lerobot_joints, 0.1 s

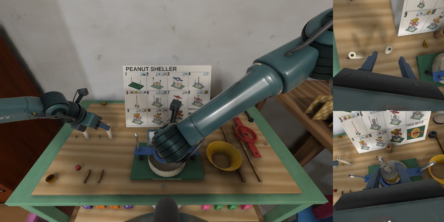R joints 111 8 -120 122 -130 76 124, 435 -2 177, 71 3 -70, 5 -100 0, 43. L joints 102 60 -121 105 -106 42 32, 531 276 122, 46 -18 -87, -36 -93 0, 60. Torso joints 372. Base. Head 0 40. Camera 114 0 549, 77 0 -64, 0 -100 0
{"right_j1.pos": 110.9, "right_j2.pos": 7.9, "right_j3.pos": -120.5, "right_j4.pos": 122.2, "right_j5.pos": -130.3, "right_j6.pos": 75.9, "right_j7.pos": 123.7, "right_grip.pos": 40, "left_j1.pos": 102.0, "left_j2.pos": 60.4, "left_j3.pos": -121.1, "left_j4.pos": 105.3, "left_j5.pos": -106.1, "left_j6.pos": 41.7, "left_j7.pos": 31.8, "left_grip.pos": 55, "t1.pos": 371.8, "forward.pos": 0.0, "left.pos": 0.0, "turn_left.pos": 0.0, "pan.pos": 0.0, "tilt.pos": 40.0}

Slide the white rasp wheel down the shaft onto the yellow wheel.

{"right_j1.pos": 107.6, "right_j2.pos": 6.8, "right_j3.pos": -122.7, "right_j4.pos": 121.1, "right_j5.pos": -134.1, "right_j6.pos": 76.2, "right_j7.pos": 125.7, "right_grip.pos": 37, "left_j1.pos": 101.9, "left_j2.pos": 60.3, "left_j3.pos": -121.1, "left_j4.pos": 105.3, "left_j5.pos": -106.1, "left_j6.pos": 41.7, "left_j7.pos": 31.8, "left_grip.pos": 55, "t1.pos": 371.9, "forward.pos": -0.2, "left.pos": 0.0, "turn_left.pos": 0.0, "pan.pos": 0.1, "tilt.pos": 40.1}
